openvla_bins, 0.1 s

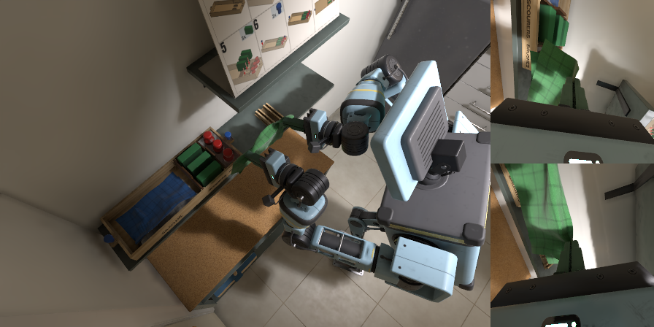R 130 -128 854, -78 -30 55, -28 -63 -73, 2. L 14 -21 807, -71 -38 60, -28 -62 -73, 2. Base. Camera 1978, -4 -44 -90

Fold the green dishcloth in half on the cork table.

128 128 128 128 128 128 0 128 128 128 128 128 128 0 133 142 128
